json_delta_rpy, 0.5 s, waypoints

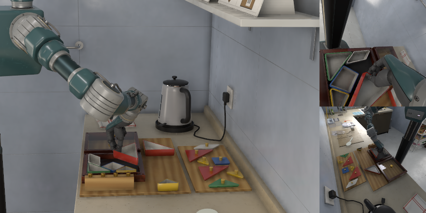R 352 -106 85, 10 -4 -99, -43 90 -8, 0, tips 15 40 124, 25 51 125, 6 52 125, -10 43 56, -22 42 50. Base. Camera -150 -1790 744, 35 90 -27, 93 -36 2

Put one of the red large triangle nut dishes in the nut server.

{"arm": {"position": {"x": 0.2, "y": -0.6, "z": -4.7}, "rotation": {"roll": -0.3, "pitch": -0.1, "yaw": 0.7}, "thumb": {"thumb_x": 6.3, "thumb_y": 41.8, "thumb_z": -25.9}, "index": {"index_x": -7.1, "index_y": -20.4, "index_z": -10.8}, "middle": {"middle_x": -2.1, "middle_y": -20.1, "middle_z": -12.6}, "ring": {"ring_x": -0.3, "ring_y": -0.6, "ring_z": 0.3}, "little": {"little_x": 0.4, "little_y": 0.0, "little_z": -0.1}}, "base": {"forward": 0.1, "left": 0.0, "turn_left": 0.0}}
